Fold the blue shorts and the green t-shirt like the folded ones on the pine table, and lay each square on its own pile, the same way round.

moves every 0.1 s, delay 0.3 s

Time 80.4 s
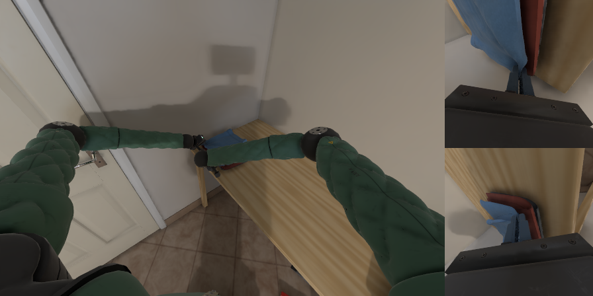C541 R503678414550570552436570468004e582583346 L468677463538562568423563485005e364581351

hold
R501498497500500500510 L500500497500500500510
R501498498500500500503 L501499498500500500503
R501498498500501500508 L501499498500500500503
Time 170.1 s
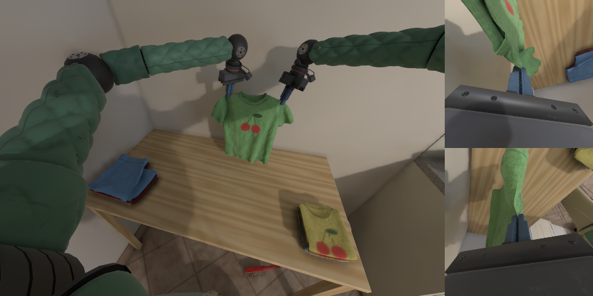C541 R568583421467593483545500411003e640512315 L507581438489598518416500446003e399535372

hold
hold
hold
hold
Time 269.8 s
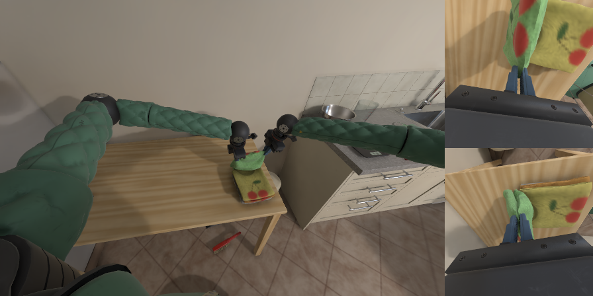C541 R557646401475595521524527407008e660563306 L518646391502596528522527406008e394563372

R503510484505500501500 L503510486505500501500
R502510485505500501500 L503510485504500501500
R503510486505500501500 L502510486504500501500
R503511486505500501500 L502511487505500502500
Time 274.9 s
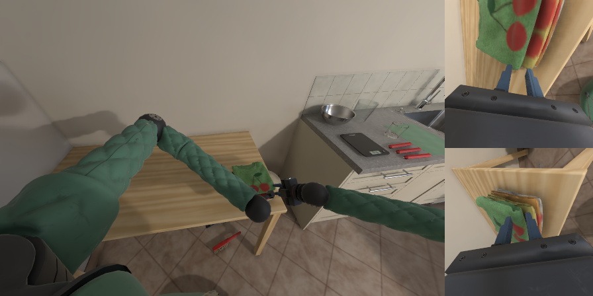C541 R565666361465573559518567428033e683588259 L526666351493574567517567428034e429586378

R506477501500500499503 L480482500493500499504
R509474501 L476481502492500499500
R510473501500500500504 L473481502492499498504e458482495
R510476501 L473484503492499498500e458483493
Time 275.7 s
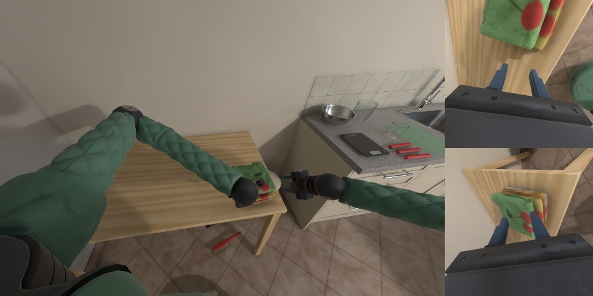C541 R571649360465573559519567428049e688576254 L512653351495586551519551416049e403575375

R509482504496500499503 L471488509493500499503
R509483504496500499500 L470489511493500499500
R510484505496500499503 L469489513493500499503
R510484506496500499500 L468490514493500499500
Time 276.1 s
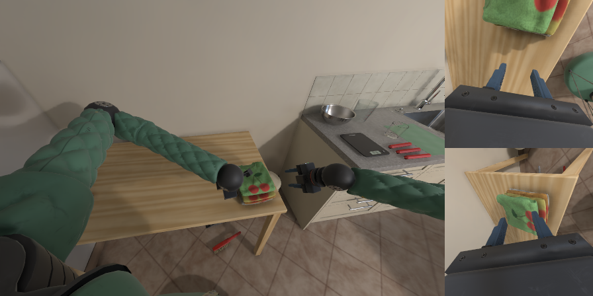C541 R576642362466576555519563425056e689569253 L501649354497591542520542411055e385569368

R510484507496500499503 L467490515493500499503
R511485508496500499500 L466490517494500499500e459487474
R511485508496500500503e498487508 L465491518494500499504e462488473
R511486508496500500500 L464493519493500499500e466489473
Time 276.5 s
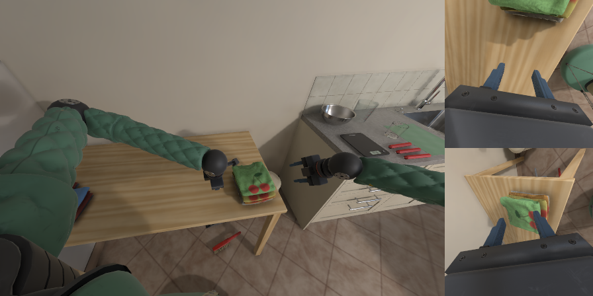C541 R581635365467580550520558421062e690564253 L487644361498595532520531407061e366564358

R512486509496500499503 L464493520493500499500e466492472
R512488510496500499500 L464494520494500499500e470495473
R510489509496500499500 L465494519494500499504e476495476
R509492508496500499500 L469496518495499499500e482496481
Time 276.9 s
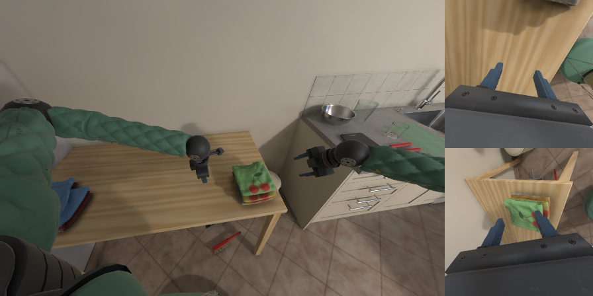C541 R586629368467583546520553418068e690558254 L474641368500597523521523405065e350559346

R508492507 L475495515496499499500
R506496504498500500500 L482498510497500500500
R504496502499500500503 L489498506
L495498503
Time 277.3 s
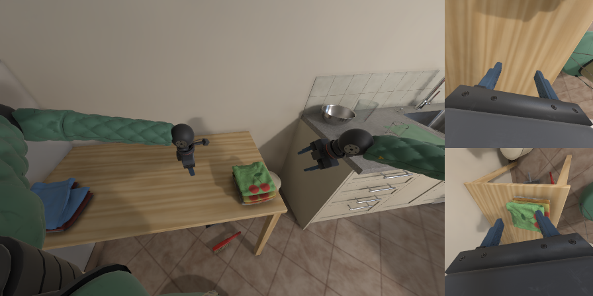C541 R590626372468586541521548415068e690556256 L461640376501599516521515403069e341557336

L498499500500500500500
R501499499
hold
L500498499
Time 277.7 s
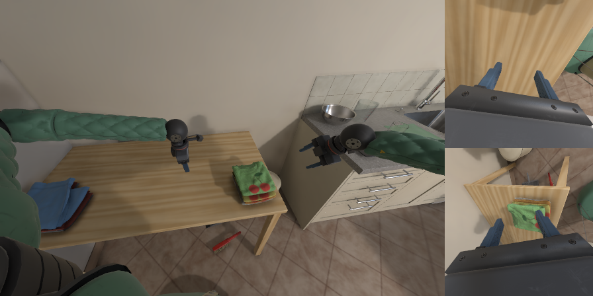C541 R591625373468586540521547414071e689556256 L457639379501599513521513403069e339557333

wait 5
R499499499
hold
hold
hold
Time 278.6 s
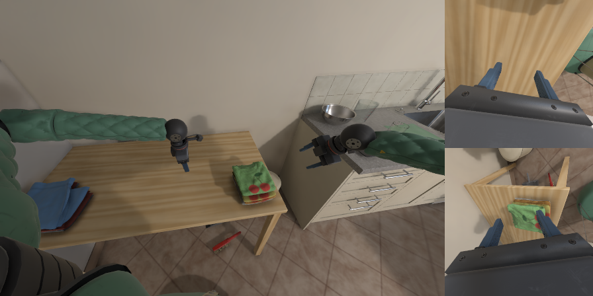C541 R592625373468586540521547414071e689556256 L457639379501599513521513403069e339557333

hold
hold
hold
hold
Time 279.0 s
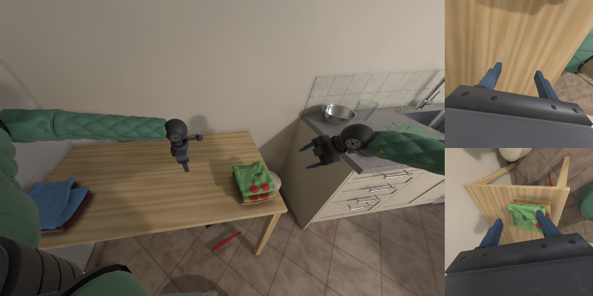C541 R591625373468586540521547414071e689556256 L457639379501599513521513403069e339557333

hold
hold
hold
hold
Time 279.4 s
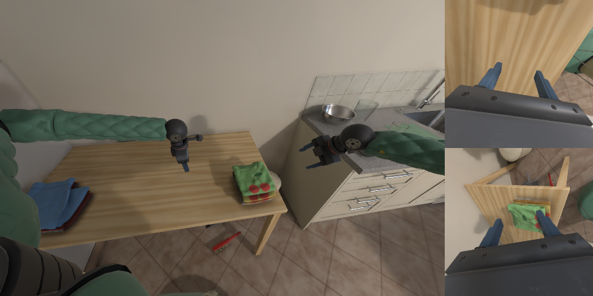C541 R591625373468586540521547414071e689556256 L457639379501599513521513403069e339557333

done
